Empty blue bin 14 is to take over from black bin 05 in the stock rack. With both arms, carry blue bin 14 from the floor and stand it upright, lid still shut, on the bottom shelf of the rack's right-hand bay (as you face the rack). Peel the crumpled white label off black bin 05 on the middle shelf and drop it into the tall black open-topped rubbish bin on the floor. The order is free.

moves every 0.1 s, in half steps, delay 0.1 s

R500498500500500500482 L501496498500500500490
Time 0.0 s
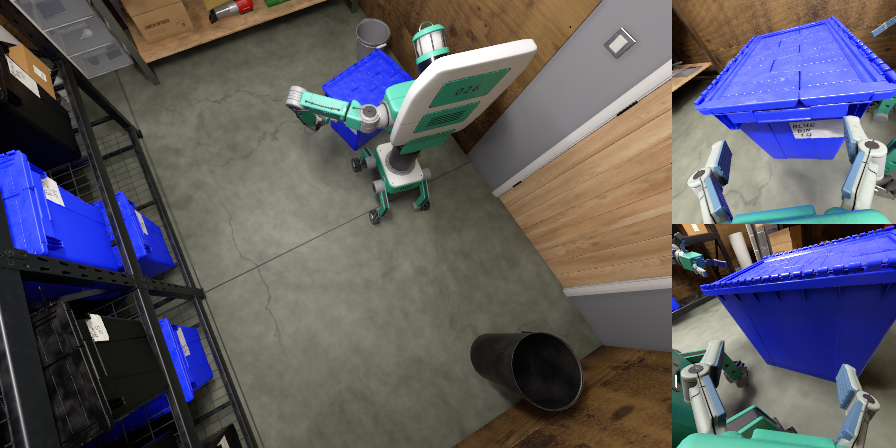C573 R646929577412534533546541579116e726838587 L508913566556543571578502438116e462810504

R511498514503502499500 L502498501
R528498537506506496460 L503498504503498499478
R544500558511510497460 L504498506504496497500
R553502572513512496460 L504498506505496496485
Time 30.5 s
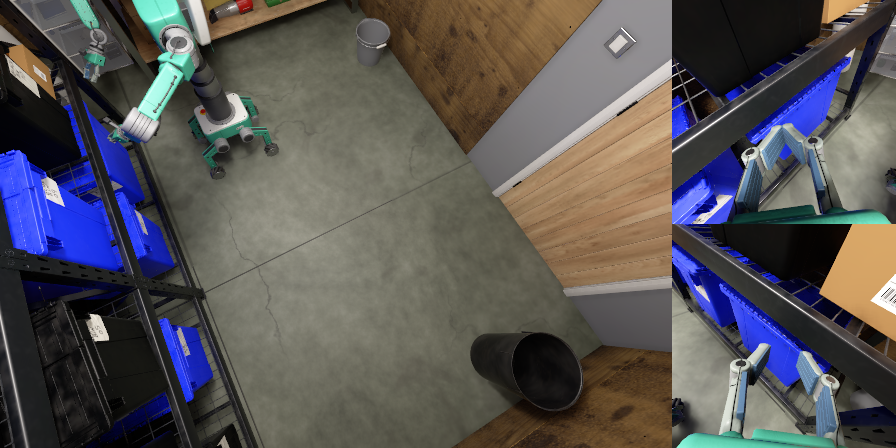C573 R181835554459550424412499547035e192740647 L228834463414550511513500599000e323746422

R502454501e499458497 L499452502e497458501
R502452501e499458497 L500452500e495456502
R502452501e499456497 L502452501e495456502
R502452501e499456497 L501452503e497458501
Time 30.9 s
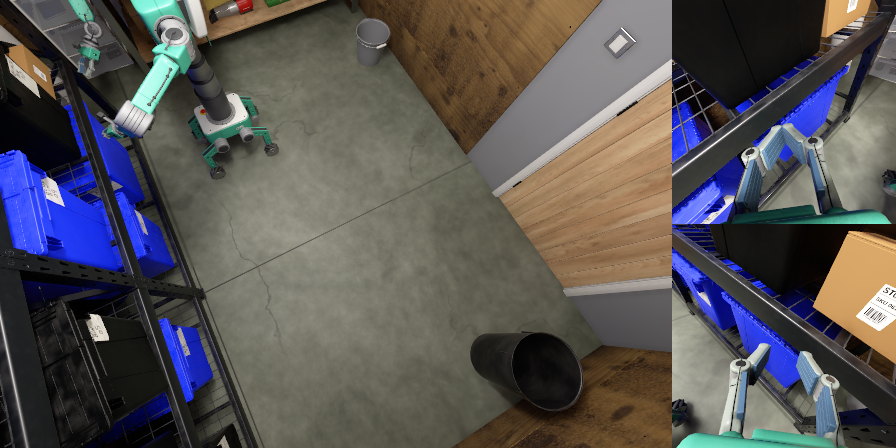C573 R181825554459550424412499547035e192730647 L228825463414550511513500599000e323736422

R501456503e499460497 L501456503e497462501
R501464503e497466496 L502464501e493468501
R502472501e499476497 L502472501e496474500
R502480501e499484497 L502478501e497482501
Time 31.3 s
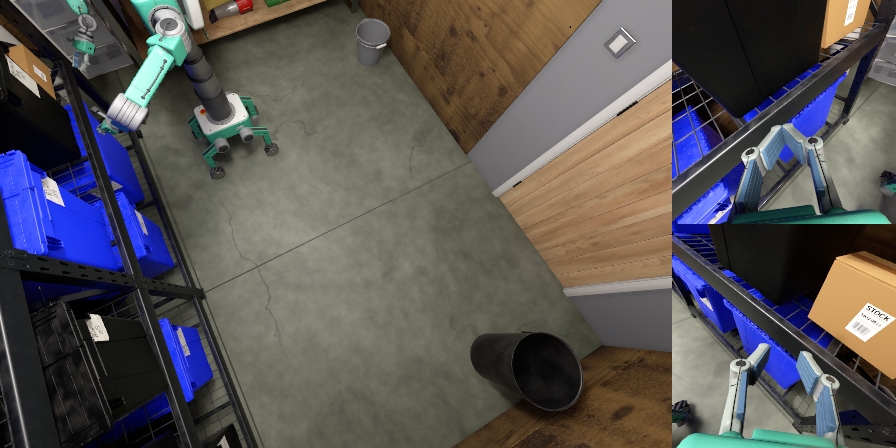C573 R181817554459550424412499547035e192722646 L228817463414550511513500599000e322728422

R501488503e500492496 L502486501
hold
R502496501
hold
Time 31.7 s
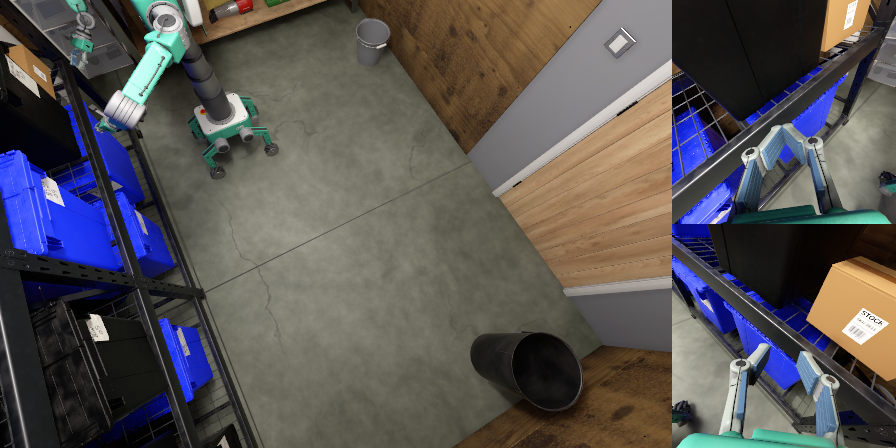C573 R181816554459550424412499547035e192721646 L228815463414550511513500599000e323727422

hold
hold
B500502500
B500505500
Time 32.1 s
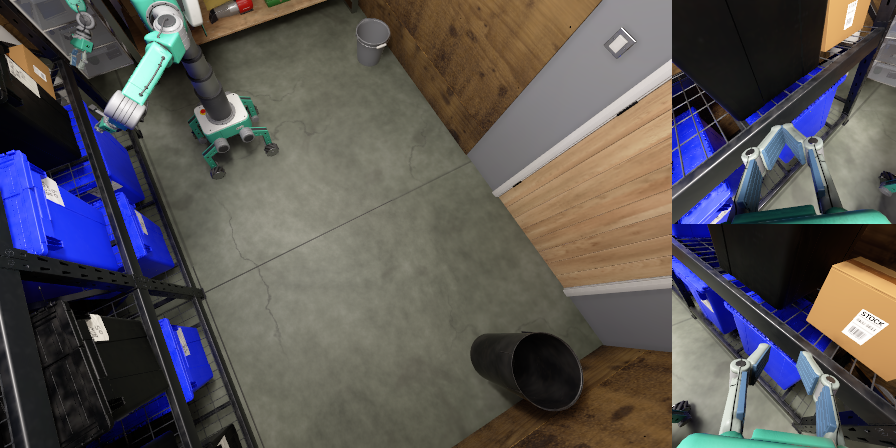C573 R181815554459550423412499547035e192721646 L228815463414550511513500599000e323727422

B500509500
B500514500
B499520500
B499524500
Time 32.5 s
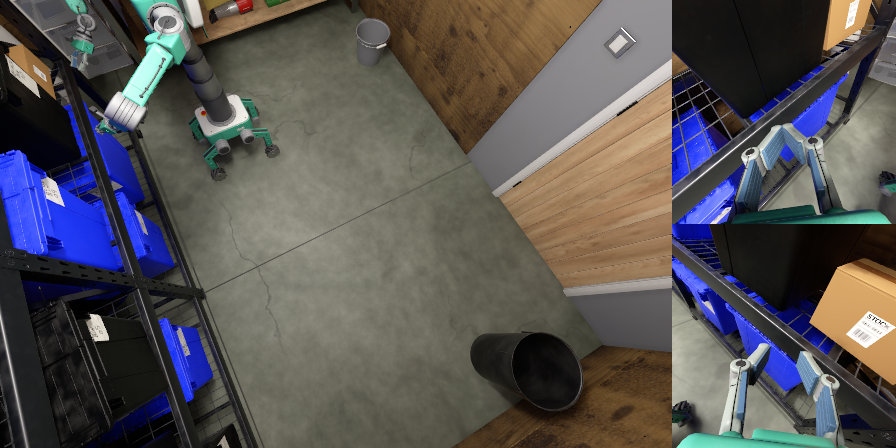C573 R183816549459550423412500547035e195721641 L230815459414550511513500599000e326727417

B499528500
B499532499
B499536499
B499540500
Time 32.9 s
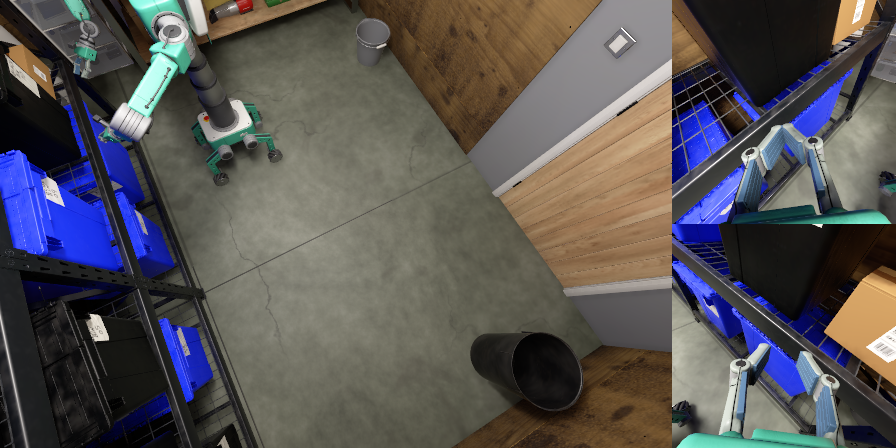C573 R190815537459550423412499547035e202721629 L237815446414550511513500599000e333727405

B499544500
B499548500
B499551500
B498555500
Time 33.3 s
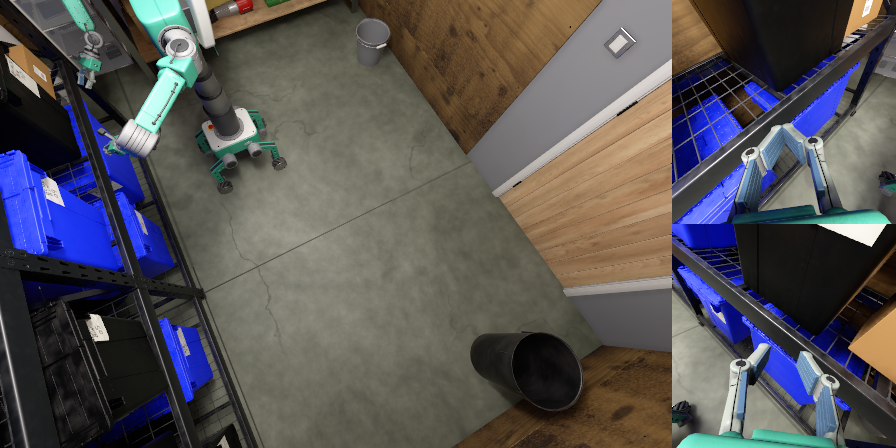C573 R200815519459550424412499547035e212721611 L247815429414550511513500599000e342727387

B498558499
L504496500 B498561499
B498563500
B498566500
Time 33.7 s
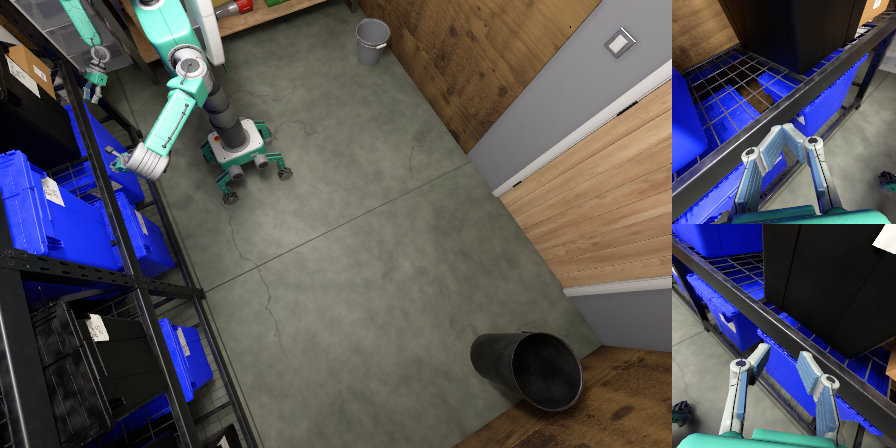C573 R213815497459550424412499547035e225721588 L260815406414550511513500599000e355727364

B498568500
B498570499
B498571499
B498573500
